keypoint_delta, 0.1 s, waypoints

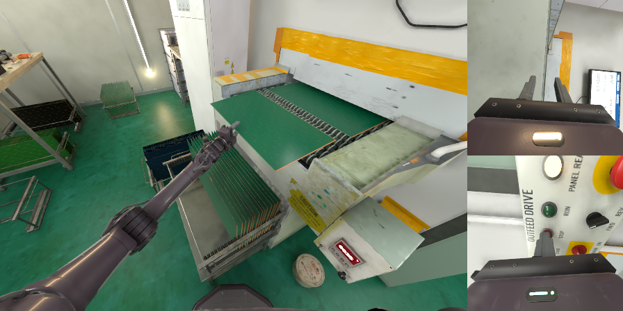R 794 -30 283, 77 -5 64, 13 99 -9, 0. L 17 443 649, 54 -6 84, -5 -100 -3, 38. Base. Head -2 44. Camera 1319, 0 70 71, 100 0 0

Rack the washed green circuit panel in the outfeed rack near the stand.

R499501501501498499501498499 L505499509502538500498463498 B500500500 E500498
